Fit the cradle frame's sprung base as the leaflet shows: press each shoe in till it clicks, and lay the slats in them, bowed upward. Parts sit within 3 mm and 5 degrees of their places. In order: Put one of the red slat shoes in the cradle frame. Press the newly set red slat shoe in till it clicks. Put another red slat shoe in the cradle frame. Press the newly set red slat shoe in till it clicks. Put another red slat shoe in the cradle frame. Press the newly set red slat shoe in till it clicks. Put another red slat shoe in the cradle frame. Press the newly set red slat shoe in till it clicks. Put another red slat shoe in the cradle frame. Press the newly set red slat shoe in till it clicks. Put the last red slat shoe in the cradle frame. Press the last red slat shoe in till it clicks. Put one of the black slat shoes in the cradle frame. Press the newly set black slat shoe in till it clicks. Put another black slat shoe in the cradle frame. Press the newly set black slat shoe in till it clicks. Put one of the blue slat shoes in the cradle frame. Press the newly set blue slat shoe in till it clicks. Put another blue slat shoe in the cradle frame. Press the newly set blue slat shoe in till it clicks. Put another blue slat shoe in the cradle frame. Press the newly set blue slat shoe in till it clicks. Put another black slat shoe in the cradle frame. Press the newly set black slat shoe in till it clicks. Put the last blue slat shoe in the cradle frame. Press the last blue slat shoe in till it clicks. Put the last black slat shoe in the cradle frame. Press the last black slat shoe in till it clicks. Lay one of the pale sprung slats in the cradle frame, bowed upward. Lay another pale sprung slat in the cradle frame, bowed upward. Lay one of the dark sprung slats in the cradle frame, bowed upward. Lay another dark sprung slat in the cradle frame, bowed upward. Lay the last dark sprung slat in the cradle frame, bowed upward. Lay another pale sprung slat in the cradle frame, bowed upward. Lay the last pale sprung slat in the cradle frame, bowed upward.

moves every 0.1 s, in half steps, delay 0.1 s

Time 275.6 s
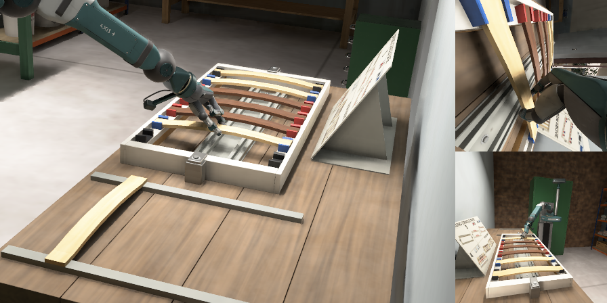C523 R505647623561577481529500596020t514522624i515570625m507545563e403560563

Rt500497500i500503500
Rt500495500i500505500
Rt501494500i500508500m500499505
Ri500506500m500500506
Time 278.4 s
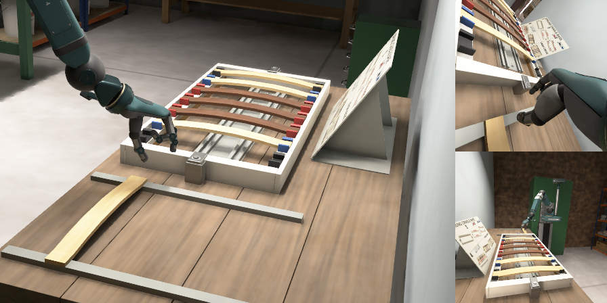C523 R470640562521598497590482539032t515514624i515579625m507543574e392517536

R463512425516532512500
R464512427516532512500
R464512427516532512500
R465510428515532511500
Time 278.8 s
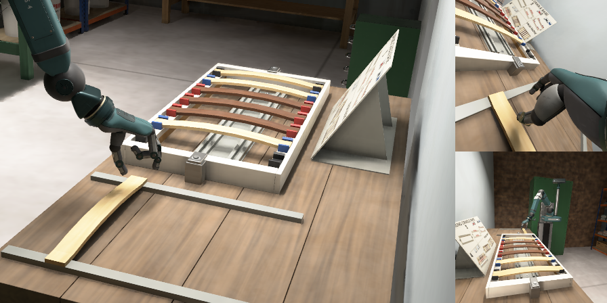C523 R462642547513599506598486515032t515514624i515579625m507543574e391515529

R465512428515532511500
R466512431515532511500
R465510433515534510500
R466510435515532510500
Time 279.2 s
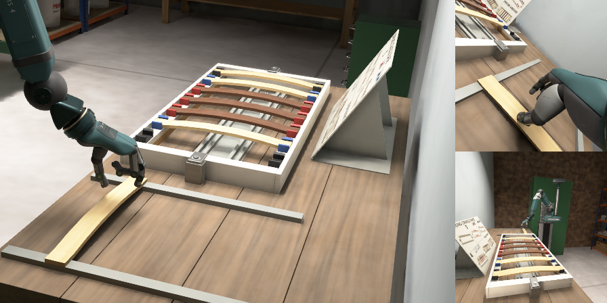C523 R455645534508599514599493490032t515514624i515579625m507543574e390513523

R469510439514530509500
R477508451510524507500
R485504466507518503500
R491502482
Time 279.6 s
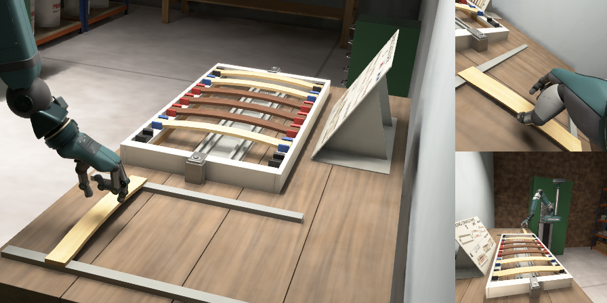C523 R450646525507598521596499472032t515514624i515579625m507543574e390512518

hold
R499500497499500502500
R501500498
hold
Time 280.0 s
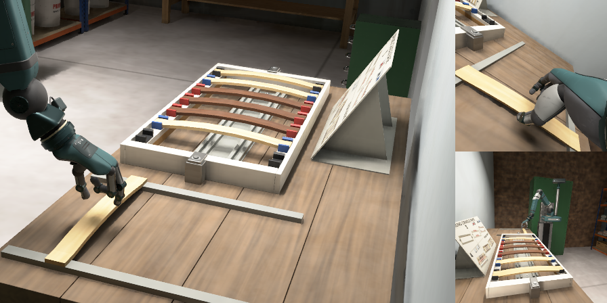C523 R450646524506598521596500471032t515514624i515579625m507543574e389512518

hold
R500512500
R500524500
R500532500
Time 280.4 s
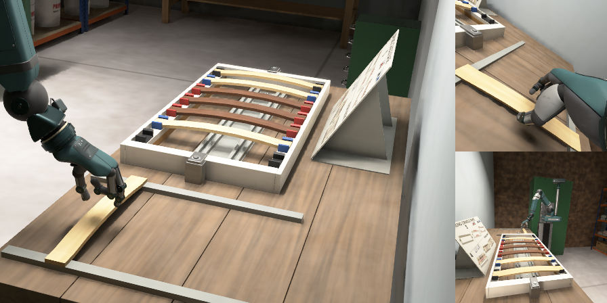C523 R450649524506598521596500471032t515514624i515579625m507543574e391514518

R500528500t500505500i500495500
R500520500
R500510500i500495500
Rt500504500i500495500
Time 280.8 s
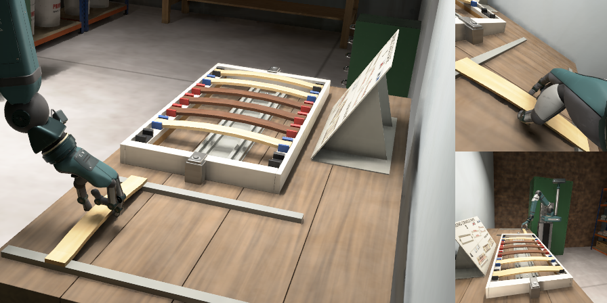C523 R450653524506598521596500471026t515518624i515575625m507543574e395517518

Rt500503500i500495500
Rt500503500i500496500
Rt500503500i500498500
Rt500502500i500497500
Rt501508499i501491498m500500498
R500496500t501513497i502485496m500500497
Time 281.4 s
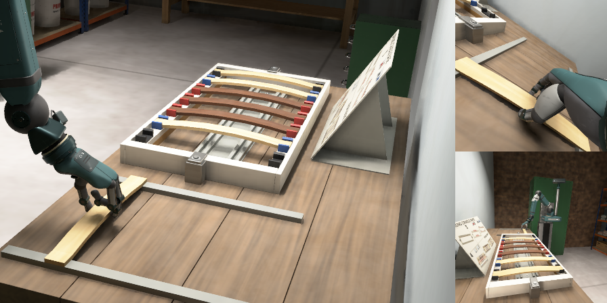C523 R450653524506598521596500471021t515521624i515571625m507543574e395517518

R500480500t501515497i502485496m500500497
R500460500t501516497i502485497m500500497
R501436503m500500497
R504420511498496499500m500500497
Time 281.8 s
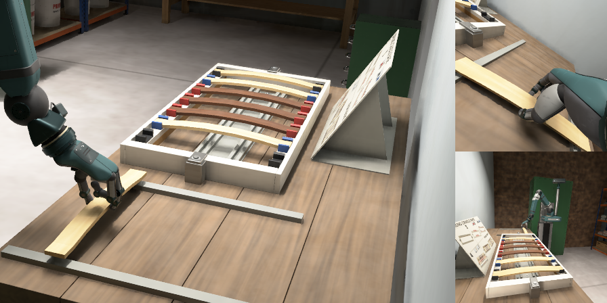C523 R450646524506598521596500471020t515522624i515570625m507543570e389512518

R513428533494484495500i502485496m500500497
R520448551487472494500
R527464564486466493500m500500497
R531468570485466490500
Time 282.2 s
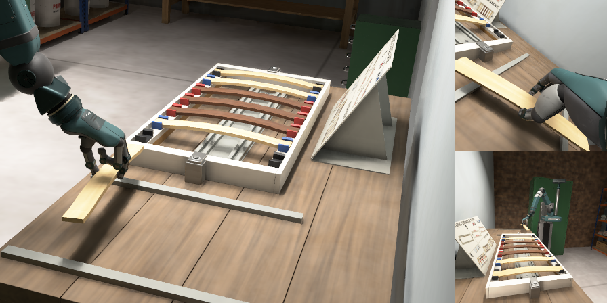C523 R454634532507599515599495488020t515522624i516569625m507543567e381505521

R529470574485466490500m500500497
R528470575485466490500
R528470577485466490500
R529470580485466490500m500501499
